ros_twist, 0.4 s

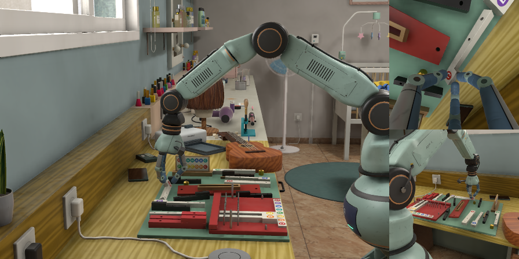R 594 -82 47, 11 0 -99, 99 0 11, 19, tips 0 -23 147, 11 8 146, -12 10 147. Base. Camera 371 1483 521, 8 -98 -20, -100 -8 -1

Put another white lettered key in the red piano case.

twist: {linear: {x: 0.027, y: -0.001, z: -0.007}, angular: {x: 0.00, y: 0.00, z: 0.00}}
gripper: {position: 0.019}
thumb: {thumb_x: 0.000, thumb_y: 0.000, thumb_z: 0.000}
index: {index_x: 0.000, index_y: -0.005, index_z: 0.004}
middle: {middle_x: 0.002, middle_y: -0.007, middle_z: -0.001}
cmd_vel: {linear: {x: 0.000, y: 0.000}, angular: {z: 0.000}}
